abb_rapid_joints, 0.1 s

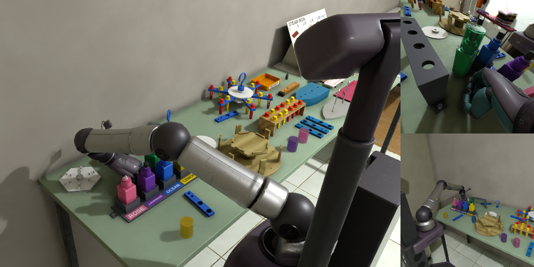R joints -22 69 -17 46 -12 96 165, 635 40 -2, 18 -26 -95, -82 -57 0, 3, tips 18 33 106, 19 59 108, 6 43 70, -9 40 62, -21 39 56. Torso joints 606. Base. Camera -188 667 880, 53 -63 -56, -74 -67 5
MoveAbsJ [-21.5,68.8,-16.7,46.0,-12.4,95.7,164.8], vmax, fine, tool0;
g_MoveTo 3.2;
Set_thumb [18.1,32.8,106.2];
Set_index [18.6,58.7,108.3];
Set_middle [6.2,43.4,70.2];
Set_ring [-9.5,40.4,62.3];
Set_little [-21.2,39.2,56.4];
Set_torso [606.2];
Set_base [0.0,0.0,0.0];

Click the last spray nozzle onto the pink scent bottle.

MoveAbsJ [-21.6,68.2,-16.8,46.0,-12.4,96.2,164.5], vmax, fine, tool0;
g_MoveTo 0.4;
Set_thumb [18.5,35.5,105.1];
Set_index [19.2,54.0,105.8];
Set_middle [6.3,43.3,67.2];
Set_ring [-9.5,40.4,59.7];
Set_little [-20.2,39.8,55.0];
